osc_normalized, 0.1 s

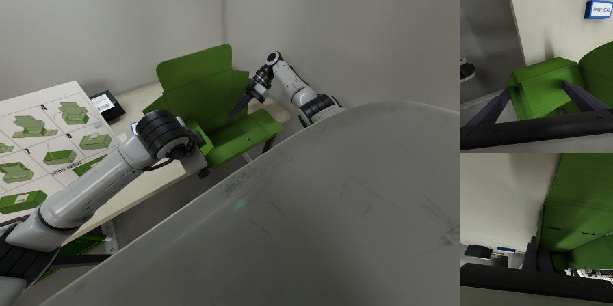R 526 -347 845, 5 77 -63, -100 6 -1, 2. L 404 -123 894, 35 -28 -89, 92 -5 38, 128. Base. Head -37 57. Camera 125 -41 1312, 44 -33 -84, -60 -80 0

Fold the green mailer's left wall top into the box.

[0.000, 0.000, 0.000, 0.000, 0.000, 0.000, 0.99, 0.057, -0.017, -0.011, 0.030, 0.062, 0.018, -1.00, 0.000, 0.000, 0.000, 0.000, 0.000]
